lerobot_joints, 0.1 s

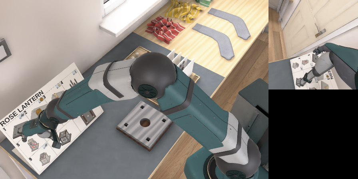R joints 52 38 99 5 -16, 449 -487 305, -11 -14 -98, 78 -63 0, 96, tips 15 -12 123, 23 106 124, 6 106 125. Torso joints 780. Base. Camera 476 125 1197, -37 -52 -77, -81 58 -1
{"j1.pos": 51.8, "j2.pos": 37.9, "j3.pos": 99.0, "j4.pos": 4.9, "j5.pos": -16.3, "grip.pos": 100, "thumb_x.pos": 15.1, "thumb_y.pos": -12.0, "thumb_z.pos": 123.1, "index_x.pos": 23.3, "index_y.pos": 105.5, "index_z.pos": 124.3, "middle_x.pos": 6.0, "middle_y.pos": 106.3, "middle_z.pos": 125.3, "t1.pos": 779.6, "forward.pos": 0.0, "left.pos": 0.0, "turn_left.pos": 0.0}

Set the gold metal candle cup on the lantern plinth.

{"j1.pos": 52.1, "j2.pos": 37.8, "j3.pos": 99.4, "j4.pos": 4.7, "j5.pos": -16.4, "grip.pos": 100, "thumb_x.pos": 15.0, "thumb_y.pos": -7.5, "thumb_z.pos": 123.6, "index_x.pos": 23.4, "index_y.pos": 99.6, "index_z.pos": 124.8, "middle_x.pos": 6.0, "middle_y.pos": 101.8, "middle_z.pos": 125.3, "t1.pos": 779.6, "forward.pos": 0.2, "left.pos": 0.0, "turn_left.pos": 0.0}
